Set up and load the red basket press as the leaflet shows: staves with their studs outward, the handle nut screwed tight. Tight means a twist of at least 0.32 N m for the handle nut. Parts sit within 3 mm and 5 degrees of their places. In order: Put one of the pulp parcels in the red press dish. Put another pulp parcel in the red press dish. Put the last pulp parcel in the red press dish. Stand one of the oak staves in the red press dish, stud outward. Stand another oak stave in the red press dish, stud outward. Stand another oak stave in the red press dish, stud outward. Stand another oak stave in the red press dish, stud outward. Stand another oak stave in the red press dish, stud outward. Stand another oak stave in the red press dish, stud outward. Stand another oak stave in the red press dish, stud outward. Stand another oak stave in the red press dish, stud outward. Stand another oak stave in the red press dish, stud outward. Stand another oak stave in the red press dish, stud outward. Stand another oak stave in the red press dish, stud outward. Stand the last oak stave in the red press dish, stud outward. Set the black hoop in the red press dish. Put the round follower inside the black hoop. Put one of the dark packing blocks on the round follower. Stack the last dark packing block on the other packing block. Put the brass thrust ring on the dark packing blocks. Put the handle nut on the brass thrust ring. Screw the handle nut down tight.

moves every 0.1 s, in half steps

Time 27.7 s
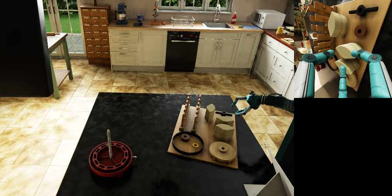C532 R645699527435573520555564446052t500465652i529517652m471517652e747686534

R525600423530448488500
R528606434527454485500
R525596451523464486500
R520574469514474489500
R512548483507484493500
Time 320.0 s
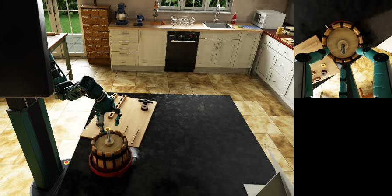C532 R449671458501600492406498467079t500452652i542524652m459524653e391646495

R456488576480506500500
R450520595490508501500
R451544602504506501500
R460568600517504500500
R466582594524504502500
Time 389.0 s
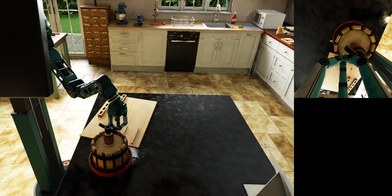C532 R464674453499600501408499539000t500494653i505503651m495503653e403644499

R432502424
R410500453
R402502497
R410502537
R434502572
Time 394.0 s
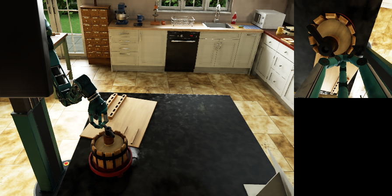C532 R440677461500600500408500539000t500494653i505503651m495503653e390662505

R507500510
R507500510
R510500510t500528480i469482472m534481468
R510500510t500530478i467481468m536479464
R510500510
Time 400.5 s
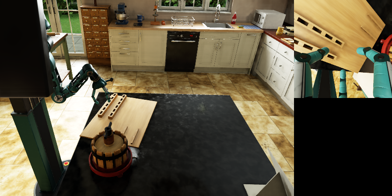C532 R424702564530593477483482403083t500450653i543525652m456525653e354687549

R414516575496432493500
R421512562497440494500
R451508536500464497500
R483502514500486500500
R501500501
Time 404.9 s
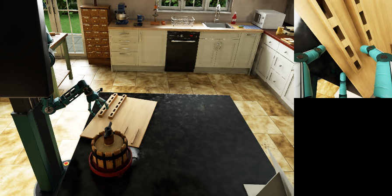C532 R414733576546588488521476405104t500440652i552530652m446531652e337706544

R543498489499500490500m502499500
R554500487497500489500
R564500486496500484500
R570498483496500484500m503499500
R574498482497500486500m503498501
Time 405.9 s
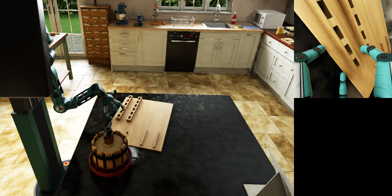C532 R447732568559579485517470406105t500439652i552530652m447531652e355706549

R580502482499500493500
R581502480499500493500
R581502480499500493500m504498500
R581502480499500493500t500503500
R580502479499500493500m504498500
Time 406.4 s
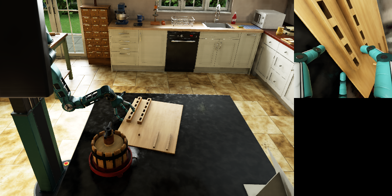C532 R466732563562577484516468407104t500439652i552530652m447530652e370704550

R580502479499500493500t500503501
R580502479499500493500m504498501
R581502480499500493500
R582502479499500493500
R582502479497500494500t500503500
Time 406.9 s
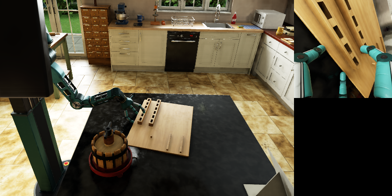C532 R486731558565574484515467407103t500439653i552530652m448530653e385698549

R580502479497500494500
R580502479499500493500
R580502479499500493500
R578502480499500493500
R570502483499500493500
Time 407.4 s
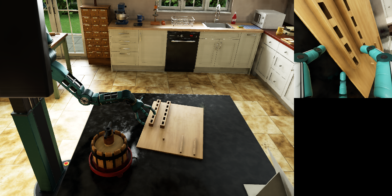C532 R504731553568571483514465407103t500440653i552530652m448530653e401689548

R558502485
R546502487499500496500
R536502491
R524502493
R511502497m502499500
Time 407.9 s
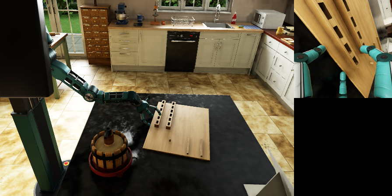C532 R512731551569570483513465407102t500440653i552530652m449530653e409681547

R500500500
R493496501
R490492501m501500500
R490490501t500499500m498501500
R493494501t500498500
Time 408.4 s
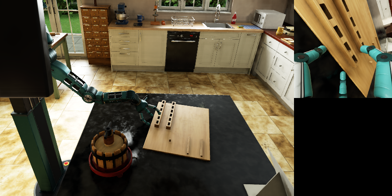C532 R511730551570570483513464407101t500441653i552530652m449529653e407683547

hold
R501500501
hold
hold
hold
hold
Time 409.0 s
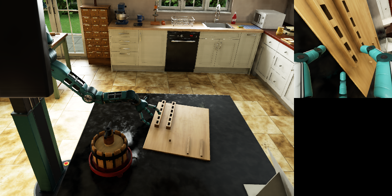C532 R511730552570570483513464407103t500440653i552530652m448530653e407683547

R500498500
Re499512501
hold
Re499520501
Re500522500
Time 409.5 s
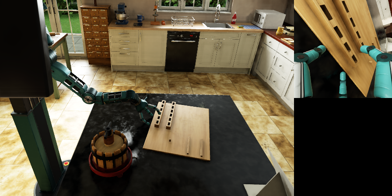C532 R511729552570570483513464407103t500440653i552530652m448530653e407686547

Re500528500
Re501526501
R500498500e503530500
Re503532500
Re506534500
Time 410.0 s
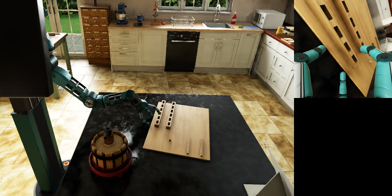C532 R511729552570570483513464407103t500440653i552530652m448530653e408694547

Re506534500
Re508534500
Re508534500
Re508534500
Re510532502
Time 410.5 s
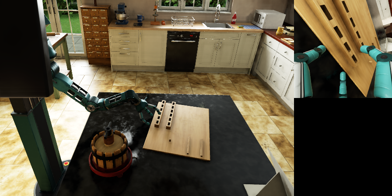C532 R511729552570570483513464407103t500440653i552530652m448530653e410703547

Re511530500
Re511530500
Re511530500
Re511530500
Re513528502
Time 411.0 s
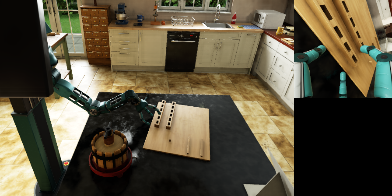C532 R511729552570570483513464407103t500440653i552530652m448530653e413711547

Re514528500
Re514528500
R501500499e514526500
Re511520500
R500500500e508516500
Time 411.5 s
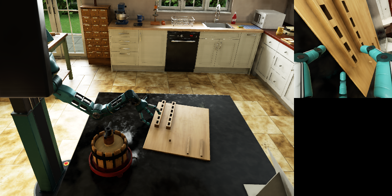C532 R511729552570570483513464408103t500440653i552530652m448530653e416717547

Re507514502
Re506514500
hold
R500502500e503508500
hold
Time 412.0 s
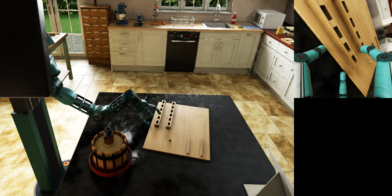C532 R511729552570569483513464407103t500440653i552530652m448530653e418720547

hold
hold
hold
R504508507499506499500
R510514513499512499500
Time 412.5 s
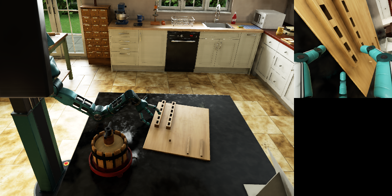C532 R511730552570569481511464407103t500440653i552530652m448530653e418720547

R513514510
R516506502500504497500
R523502492499502496500
R534502489499502493500t500499500
R546504487497502491500
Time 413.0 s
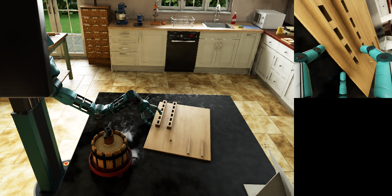C532 R515731553570568479507463407104t500437652i552530652m448530653e419719548

R553504483496502487500
R558504477495502486500t500503500
R563504476495502486500t500504500
R564504477493502484500t500505501
R563502478492502480500
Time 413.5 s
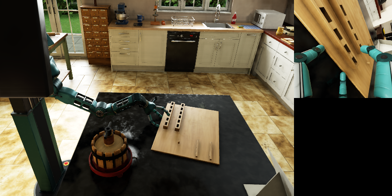C532 R529731549577559477503460408105t500438652i552530652m447530653e423712547

R560502478492502477500t500505501
R560502478492502477500
R560502478492502477500
R557502478493502476500
R544502482495500480500m502499500
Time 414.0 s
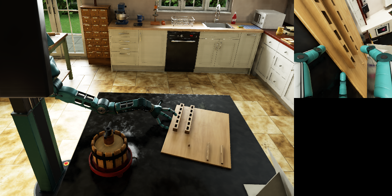C532 R544730544587541473494455411104t500440653i552530652m447531653e427705546

R530502488496500487500
R520500492497500491500
R514500495497500494500
R510500496m502499500
Rt500502500
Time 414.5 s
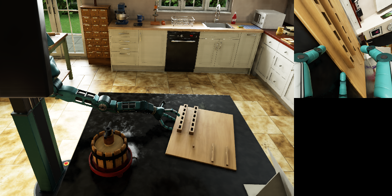C532 R548730542590535472491453412103t500441653i552530652m447531652e429699545

hold
hold
R493496501t500496500i505503500m497502500
R480492505t500488499i510506500m491505500
R472488511503500506500t500482499i514508500m486508500
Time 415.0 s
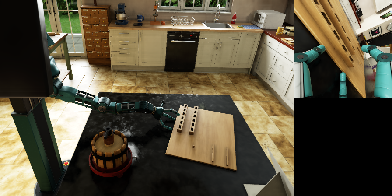C532 R547730542590534472491453412112t500436653i556532652m444532652e427704545

R467480512505500514500t500481500i515509500m484509500
R466476511505500520500t500489501i512507500m488507500
R464476509505500520500t500494501
R457460513t500495500
R447446517t500498499
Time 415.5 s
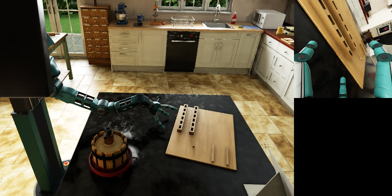C532 R538724545584547474497456410147t500417653i573542652m427542652e425709546

R443444519
R447450515t500501500
R463464511
R477476508
R490490504
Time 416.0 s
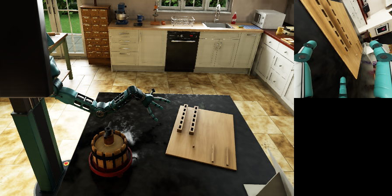C532 R525712549584547474497456410147t500416653i573542653m427542652e422714548

hold
hold
hold
R500498500
hold
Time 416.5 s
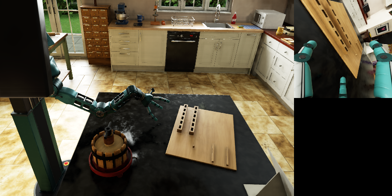C532 R525711549584547474497456410147t500416653i573542653m427542652e422714548

hold
hold
hold
hold
hold
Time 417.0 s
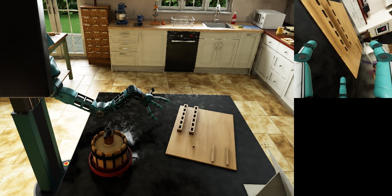C532 R525711549584547474497456410147t500416653i573542653m427542652e422714548

done
